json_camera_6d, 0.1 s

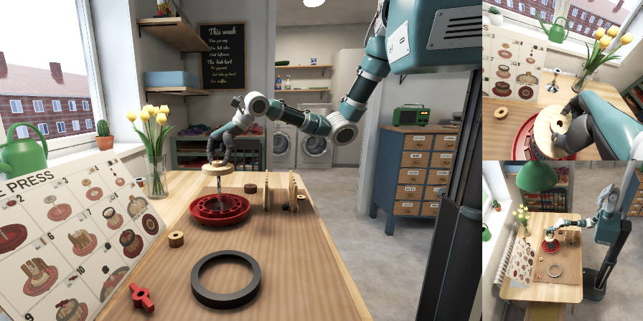R -77 3 753, -13 99 -4, -89 -10 44, 20, tips 16 22 124, 16 68 125, 6 45 62, -10 43 56, -22 41 51. Base. Camera 1136, -1 -97 -24
{"arm": {"position": [-0.077, 0.003, 0.753], "rotation": [-0.434, -0.094, -0.896, -0.892, -0.097, 0.442], "gripper": 0.020, "thumb": [0.016, 0.022, 0.124], "index": [0.016, 0.068, 0.125], "middle": [0.006, 0.045, 0.062], "ring": [-0.010, 0.043, 0.056], "little": [-0.022, 0.041, 0.051]}, "base": [0.000, 0.000, 0.000]}

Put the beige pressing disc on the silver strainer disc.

{"arm": {"position": [-0.076, 0.033, 0.761], "rotation": [-0.434, -0.094, -0.896, -0.892, -0.097, 0.442], "gripper": 0.005, "thumb": [0.018, 0.040, 0.120], "index": [0.018, 0.051, 0.120], "middle": [0.006, 0.045, 0.063], "ring": [-0.011, 0.042, 0.056], "little": [-0.022, 0.041, 0.051]}, "base": [0.000, 0.000, 0.000]}
